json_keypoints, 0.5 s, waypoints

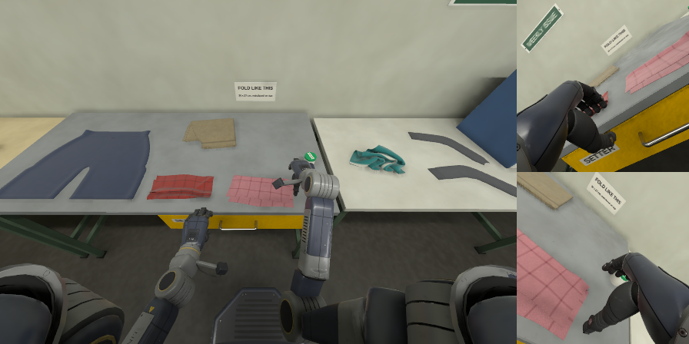R 516 -134 964, 23 0 -97, 97 4 23, 96, tips 14 -9 124, 21 101 126, 4 103 125, -13 104 122, -28 100 105. L 368 182 890, 55 0 -84, -84 0 -55, 44, tips 15 -17 124, 21 -77 125, 4 -77 125, -13 -77 122, -28 -79 110. Base. Head 0 50. Camera 108 1 1493, 64 0 -76, 0 -100 0
{"right": {"points": [488.4, -134.8, 1081.1, 459.4, -136.8, 951.0, 572.2, -132.0, 977.5], "thumb": [14.5, -9.1, 123.9], "index": [21.1, 100.9, 125.8], "middle": [4.2, 102.9, 124.9], "ring": [-12.8, 104.0, 121.7], "little": [-27.7, 100.0, 104.6]}, "left": {"points": [302.9, 181.7, 990.7, 341.4, 181.9, 872.6, 395.4, 181.9, 907.8], "thumb": [14.5, -17.4, 124.1], "index": [20.6, -77.1, 125.3], "middle": [3.7, -76.6, 125.1], "ring": [-12.9, -77.4, 121.6], "little": [-27.5, -78.7, 109.7]}, "base": [0.0, 0.0, 0.000], "head": [0.003, 0.870]}

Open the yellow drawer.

{"right": {"points": [488.9, -137.2, 1085.1, 464.3, -137.5, 954.2, 575.9, -135.2, 984.3], "thumb": [14.6, -9.9, 123.6], "index": [21.0, 102.8, 124.8], "middle": [4.2, 103.4, 124.7], "ring": [-12.7, 104.7, 121.6], "little": [-28.4, 102.6, 102.8]}, "left": {"points": [286.3, 189.0, 967.5, 332.8, 189.3, 852.3, 384.2, 189.3, 891.0], "thumb": [14.8, -18.0, 124.2], "index": [20.6, -77.3, 125.3], "middle": [3.7, -76.2, 125.1], "ring": [-12.9, -76.8, 121.7], "little": [-27.4, -78.1, 109.6]}, "base": [0.0, -0.1, 0.000]}
